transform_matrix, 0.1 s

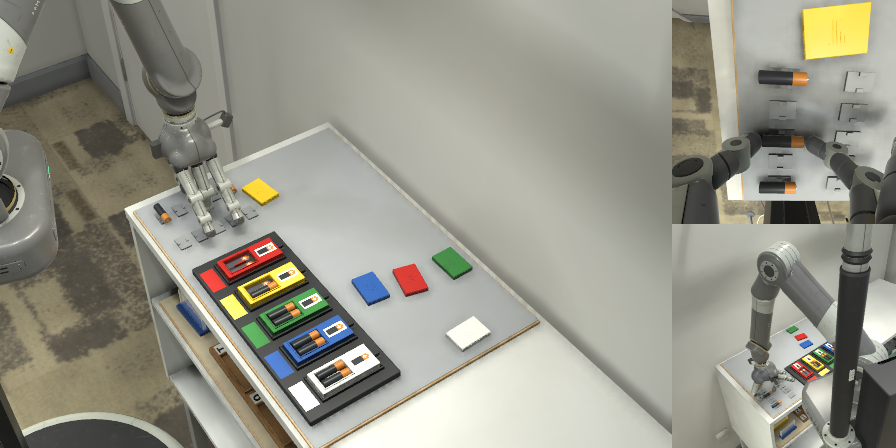R 403 225 35, 1 -3 -100, 29 -96 4, 50, tips 0 -38 176, 30 123 158, 0 36 178, -30 125 157. Base. Camera 299 -1163 1248, 19 70 -69, 96 -29 -2
matrix: 0.957 0.288 0.011 0.403 0.288 -0.957 -0.035 0.225 0.001 0.036 -0.999 0.035; gripper: 0.050; thumb: 0.000 -0.038 0.176; index: 0.030 0.123 0.158; middle: 0.000 0.036 0.178; ring: -0.030 0.125 0.157
base: 0.000 0.000 0.000

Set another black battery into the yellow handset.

matrix: 0.958 0.288 0.011 0.403 0.288 -0.957 -0.035 0.225 0.001 0.036 -0.999 0.035; gripper: 0.032; thumb: 0.000 -0.035 0.176; index: 0.030 0.125 0.157; middle: 0.000 0.031 0.178; ring: -0.030 0.124 0.157
